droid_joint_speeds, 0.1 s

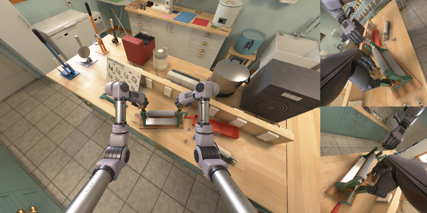R joints 38 -2 83 37 -107 -76, 591 -151 277, 16 0 -99, 0 100 0, 31, tips 15 25 124, 23 71 125, 5 71 126, -13 67 122, -32 66 109. L joints 38 -5 83 34 -107 -76, 591 131 278, 16 0 -99, 0 100 0, 31, tips 15 -24 124, 23 -70 125, 5 -70 125, -12 -65 122, -32 -64 109. Torso joints 796. Base. Head 0 60. Camera 227 0 902, 50 0 -87, 0 -100 0

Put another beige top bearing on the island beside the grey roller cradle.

[-0.08, 0.02, 0.29, 0.03, -0.09, 0.16, 0.84, 0.000, 0.000, 0.000, 0.000, 0.000, 0.000, 0.000, 0.000, 0.000, 0.000, 0.000, 0.000, 0.000, 0.000, 0.000, 0.01, 0.07, 0.06, 0.05, -0.01, 0.09, 0.84, 0.000, 0.000, 0.000, 0.000, 0.000, 0.000, 0.000, 0.000, 0.000, 0.000, 0.000, 0.000, 0.000, 0.000, 0.000, 0.000, 0.000, 0.000, 0.00, 0.00, 0.00]
